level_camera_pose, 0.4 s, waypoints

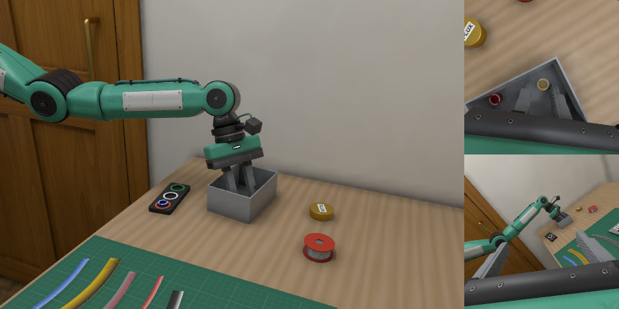R -359 137 280, 61 7 79, 72 38 -58, 110. L 37 377 674, 26 93 -28, -90 12 -42, 28. Camera 410, 1 39 92, 100 -4 0
R410534320561507579572538442110 L509594419526593472410512458028

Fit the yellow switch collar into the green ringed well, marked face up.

L510594418528591469423501436028
